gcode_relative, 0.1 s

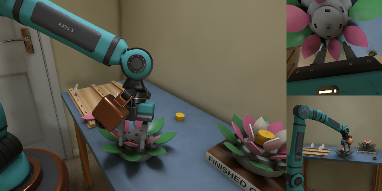R 423 -465 71, -23 -21 -95, 66 -75 1, 53. Camera 204 -792 406, 56 71 -42, 79 -61 2

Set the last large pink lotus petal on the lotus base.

G91 G1 X0.2 Y0.2 Z5.7
